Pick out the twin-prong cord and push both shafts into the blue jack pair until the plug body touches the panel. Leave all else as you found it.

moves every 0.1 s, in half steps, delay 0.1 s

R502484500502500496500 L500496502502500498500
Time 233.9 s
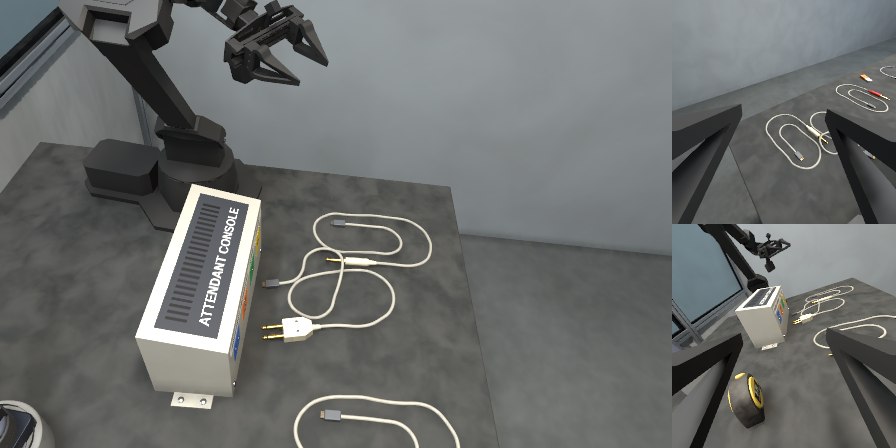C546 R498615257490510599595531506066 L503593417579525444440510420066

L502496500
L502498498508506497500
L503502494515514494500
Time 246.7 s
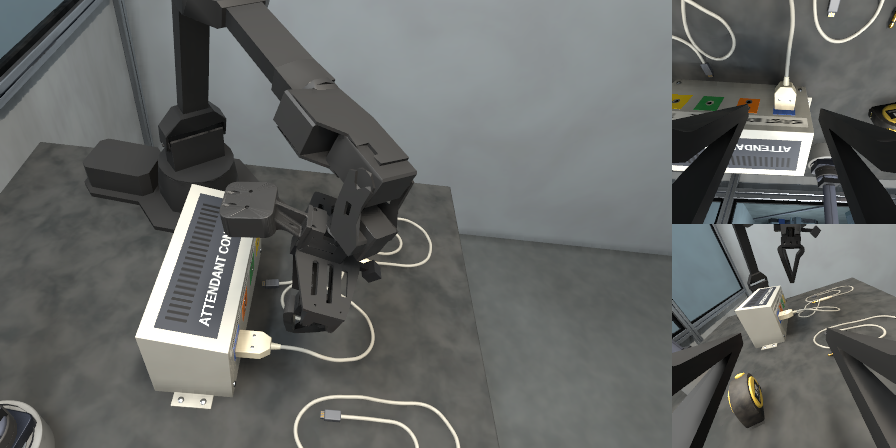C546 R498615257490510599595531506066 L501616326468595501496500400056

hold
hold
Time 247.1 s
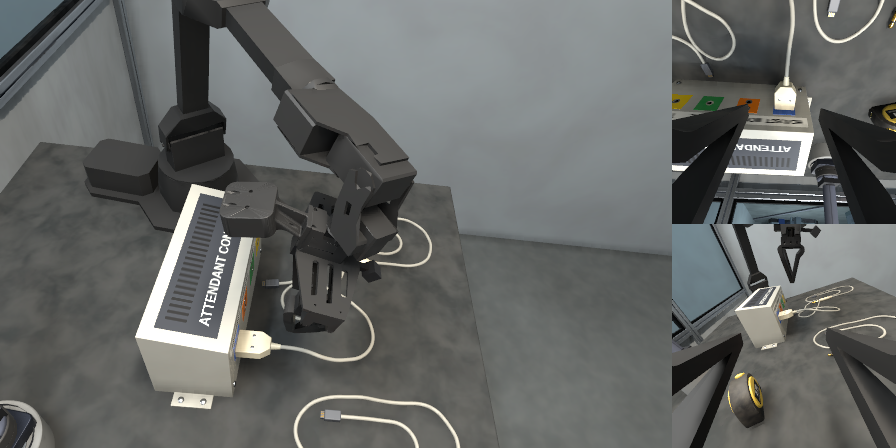C546 R498615257490510599595531506066 L501616326468595501496500400056

hold
hold
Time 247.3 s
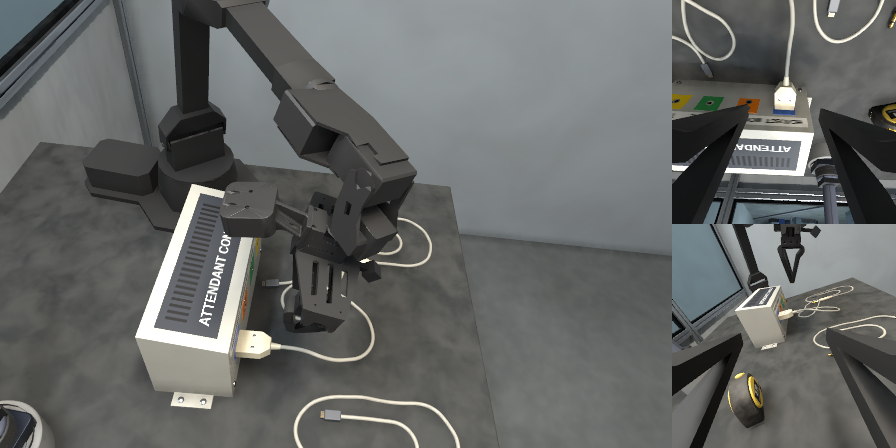C546 R498615257490510599595531506066 L501616326468595501496500400056

done
